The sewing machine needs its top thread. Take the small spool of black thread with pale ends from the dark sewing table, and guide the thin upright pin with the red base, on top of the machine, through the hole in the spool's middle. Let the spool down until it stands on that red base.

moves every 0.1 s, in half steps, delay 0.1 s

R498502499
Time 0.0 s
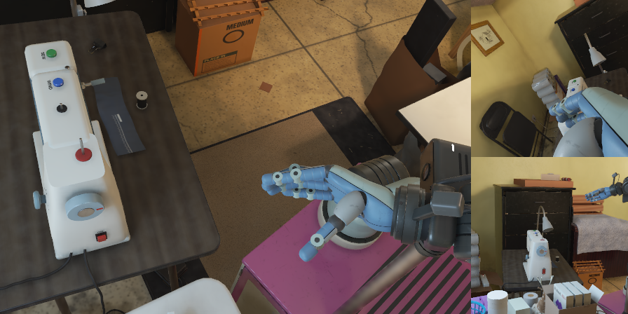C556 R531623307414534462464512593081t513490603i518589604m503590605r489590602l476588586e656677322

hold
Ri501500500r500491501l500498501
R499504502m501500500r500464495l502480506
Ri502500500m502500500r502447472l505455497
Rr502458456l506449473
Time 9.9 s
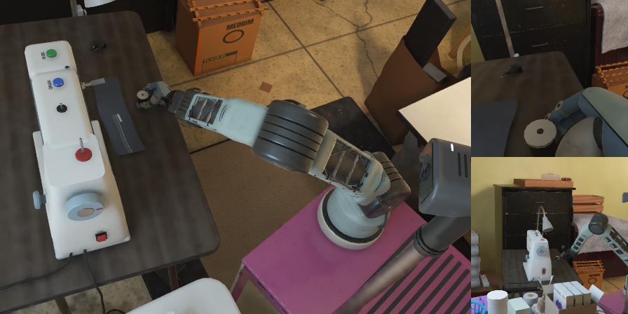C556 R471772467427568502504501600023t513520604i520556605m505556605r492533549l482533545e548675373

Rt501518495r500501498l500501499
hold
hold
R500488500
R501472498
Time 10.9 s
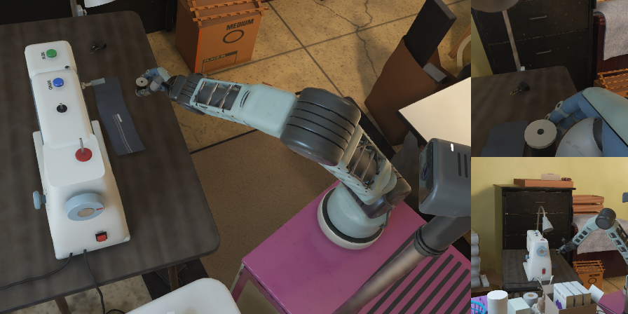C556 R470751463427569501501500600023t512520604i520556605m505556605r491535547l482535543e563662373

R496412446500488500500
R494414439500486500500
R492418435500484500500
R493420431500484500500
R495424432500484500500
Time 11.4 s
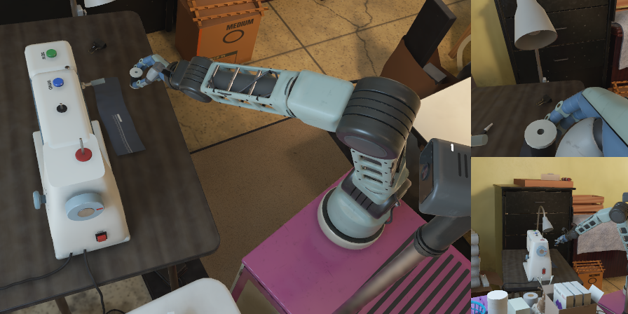C556 R469728447428569491488500599023t512520604i520556605m505556605r491535547l482535543e584652371

R494422430500484500500
R493424431500486500500
R493428428498486499500
R493430425498484499500
R494430421500484500500e556482521
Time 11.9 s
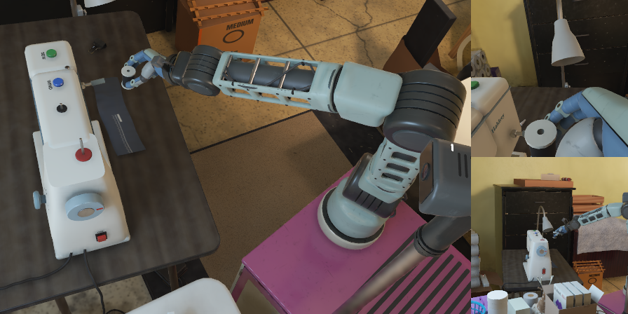C556 R467707427430569481474501597023t512520604i520556605m505556605r491535547l482535543e600646373

R493434418500484500500
R495440417500484500500
R496444412500484500500
R495450407500484500500
R495458407499486502500
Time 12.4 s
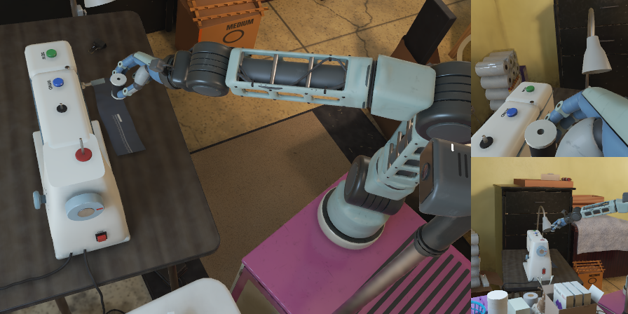C556 R466690404434569471460501592023t512520604i520556605m505556605r491535547l482535543e611643376

R497466411499486502500
R498474422500488500500
R500480442500492500500
R500488463500494500500
R500494482
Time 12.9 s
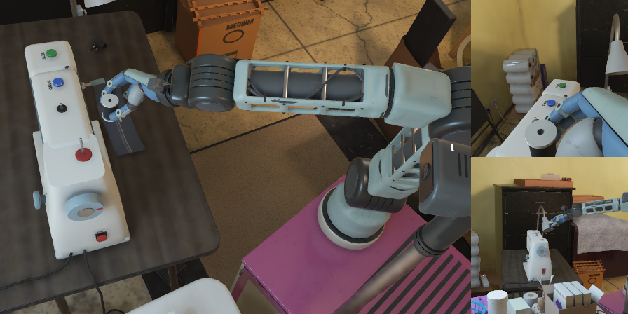C556 R466683385437569465452501588023t512520604i520556605m505556605r491535547l482535543e614643374

hold
R498504499
hold
hold
R494502498
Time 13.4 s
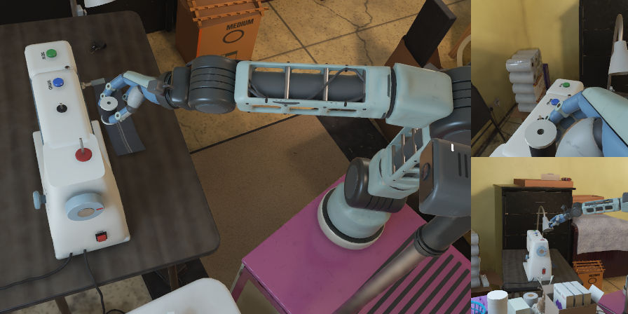C556 R466682385437569464452501587023t512520604i520556605m505556605r491535547l482535543e614643374

R488502492
R479502485
R470502477503500500500
R461504472504500498500
R458510469e459514478
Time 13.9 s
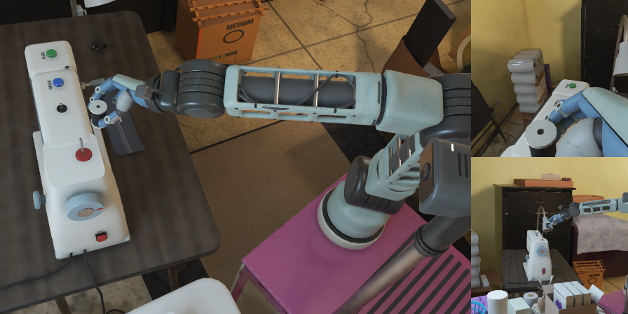C556 R460683380437570465452500587023t512520604i520556605m505556605r491535547l482535543e607646369

R462518473501500498500
R473522479501500498500
R486522488
R495518496
R498510499
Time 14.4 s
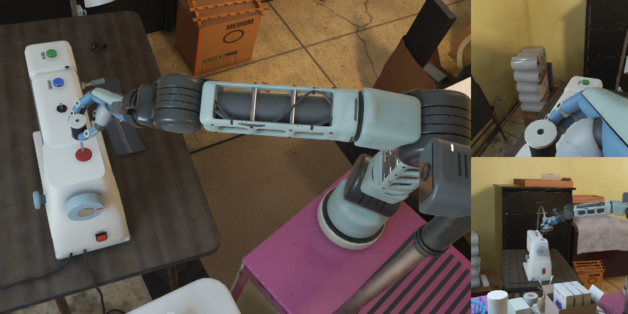C556 R454687376438571466452500588023t512520604i520556605m505556605r491535547l482535543e601649364

hold
Rt500518495m501493498r500501500
hold
R500504500
R500506500
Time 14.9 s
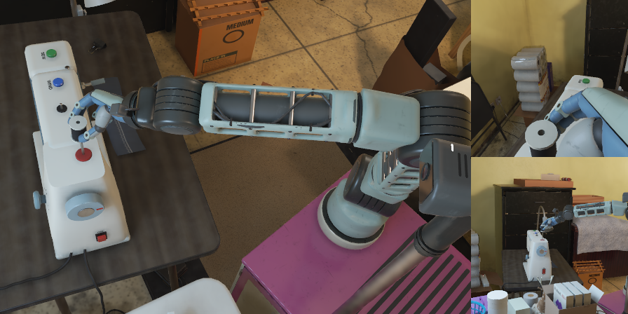C556 R454688376438571466452500588023t511520604i520556605m506557605r491536547l482535543e601649364

R500510500
R500512500
R500512500t503517495m499492497
R498512499
R498514499
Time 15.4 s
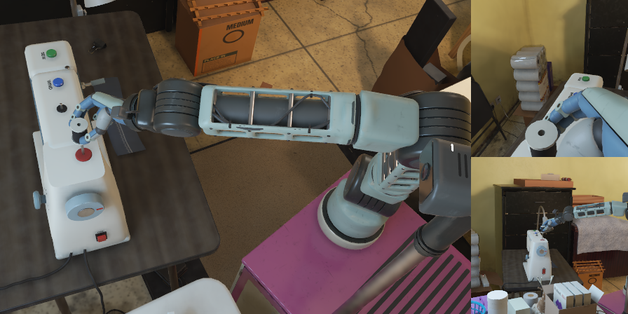C556 R454690376438571466452500588023t512520604i520556605m505556605r491536547l482535543e601649364

R500514500501500498500
R500514500
R500514500
R500514500
R498514499
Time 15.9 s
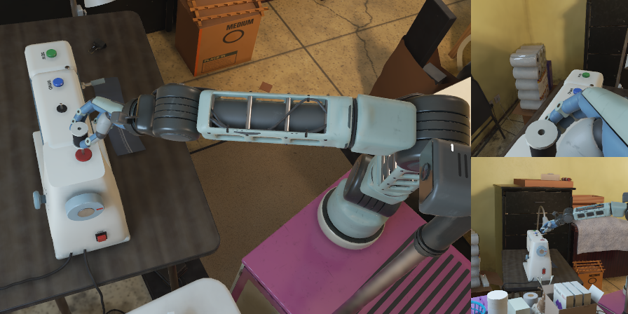C556 R454693376438571466452499588023t512520604i520556605m505556605r491536547l482535543e600649363

R498514499
R500512500
R500512500
R501514498
R500514500
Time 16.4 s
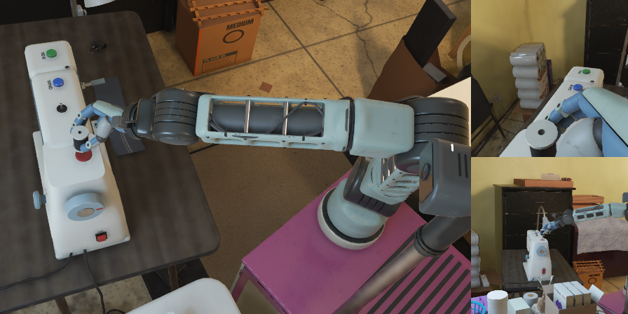C556 R454696376438571466452499588023t512520604i520556605m505556605r491536547l482535543e600650362

R498514499t503518495
R498514499
R498514499
R500514500
R501514498
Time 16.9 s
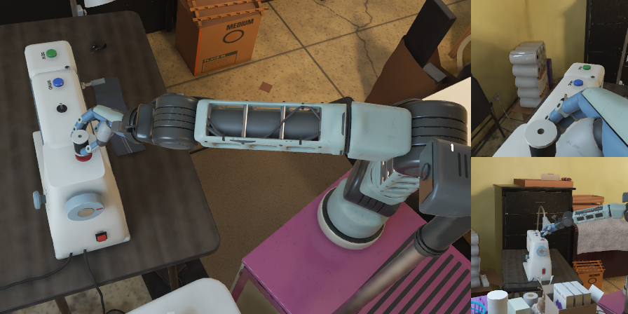C556 R454699376438571466452499588023t513520604i520556605m505556605r491536547l482535543e599650361

R501514498
R498514499
R498512499
R500512500
R500512500
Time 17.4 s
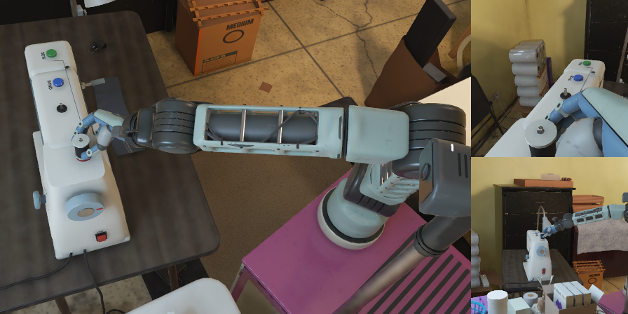C556 R454702376438571466452499588023t513520604i520556605m505556605r491536547l482535543e599651360

R500510500
hold
R500502500
hold
hold
R498504499t500518495
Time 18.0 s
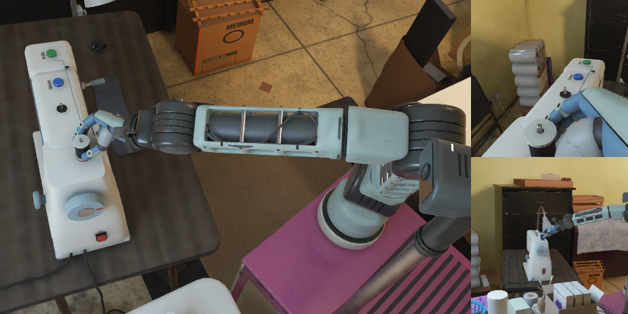C556 R454703376438571466452499588023t514520604i520556605m505556605r491536547l482535543e599651360

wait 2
Rt500514497i499492498m500494498
Rt500505499i500497499m500498499
Rt500499500i500501500m500501500
Rt500498500i500502500m500502500
Rt500497500i500503500m500503500
Rt500496500i500504500m500504500
Rt500490500i500511500m500511500r500498502l500498502
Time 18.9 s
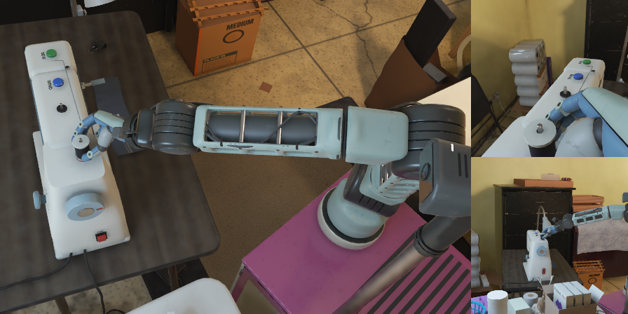C556 R454703376438571466452499588030t513517604i520559605m505559605r491536547l482535543e598651359

Ri500511500m500511500r500498505l500498505
Rr500499505l500499503
Rr500500503l501500502
Rr500500502l501500501
Rm500501501r500500502
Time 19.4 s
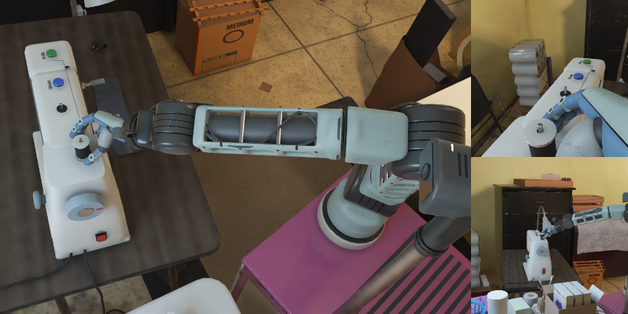C556 R454703376438571466452499588051t513507604i520571605m505571605r491534553l482533547e598651359

Rt499500500l500500501
R506496502r500500502l500500501
R513488506l500500501
R524474512l500500501
R534460519r500500501l500500501
R546446526l501500501
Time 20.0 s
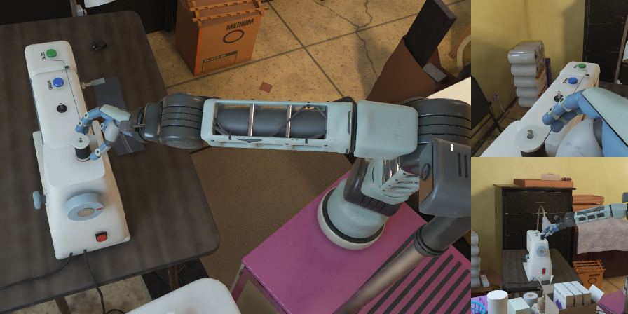C556 R459697379438571466452499588051t512507604i520571605m506571606r492534555l482533549e604648363

R552440528l501500501
R549442529
R540452524
R528466516
R518478510
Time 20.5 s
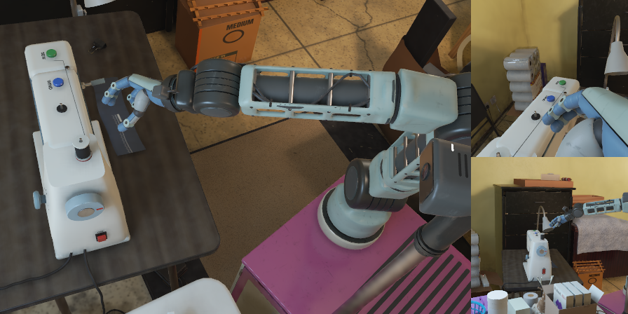C556 R470682386438571466452499587051t512507604i520571605m506571606r492534556l482533550e617644372

R507492504
R503500500
hold
R498502499
hold
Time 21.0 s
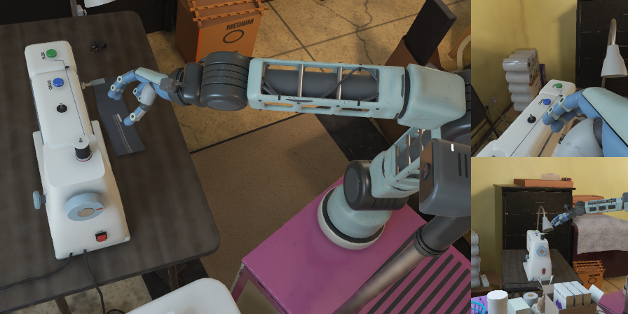C556 R472681386438571466452499588051t512507604i520571605m506571606r492534556l482533550e619643373

hold
hold
hold
hold
hold
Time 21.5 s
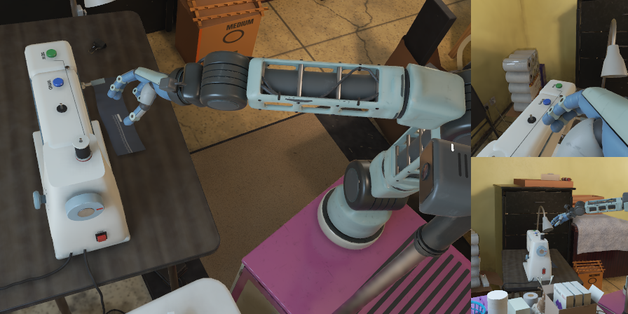C556 R472681386438571466452499588051t512507604i520571605m506571606r492534556l482533550e619643373

hold
hold
hold
hold
hold
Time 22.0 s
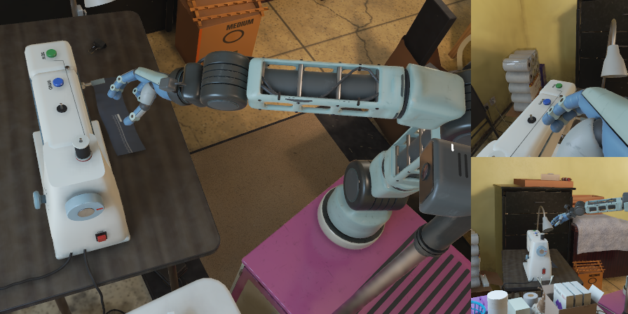C556 R472681386438571466452499588051t512507604i520571605m506571606r492534556l482533550e619643373

done
